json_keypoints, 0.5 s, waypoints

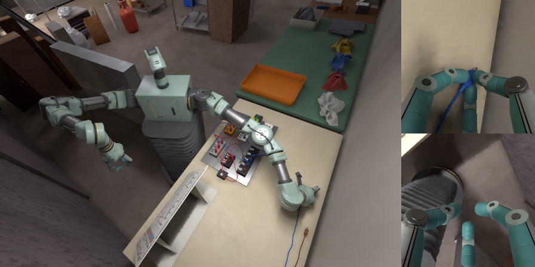R 436 -119 227, 0 0 -100, 0 -100 0, 23, tips 0 -19 146, 17 9 147, -17 10 147. L 422 773 14, -36 66 -66, -33 58 75, 10, tips 0 16 147, 12 0 144, -10 -2 143. Base. Camera 762 361 947, -58 -16 -80, -13 99 -10
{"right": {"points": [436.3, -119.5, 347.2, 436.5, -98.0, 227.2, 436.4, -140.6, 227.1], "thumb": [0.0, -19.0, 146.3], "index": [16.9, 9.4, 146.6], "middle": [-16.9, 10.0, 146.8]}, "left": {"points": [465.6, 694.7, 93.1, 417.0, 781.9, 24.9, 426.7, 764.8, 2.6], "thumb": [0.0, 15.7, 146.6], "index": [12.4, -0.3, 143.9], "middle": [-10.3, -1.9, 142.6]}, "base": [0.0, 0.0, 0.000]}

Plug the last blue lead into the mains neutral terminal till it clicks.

{"right": {"points": [436.3, -119.5, 347.1, 436.5, -97.9, 227.2, 436.3, -140.6, 227.1], "index": [17.0, 9.4, 146.5], "middle": [-16.6, 9.8, 146.7]}, "left": {"points": [465.8, 695.1, 105.6, 418.6, 779.6, 34.0, 425.0, 768.1, 19.0], "thumb": [0.0, 13.9, 146.5], "index": [-3.7, 0.2, 136.0], "middle": [3.6, 1.1, 134.7]}, "base": [0.6, -0.2, -0.001]}
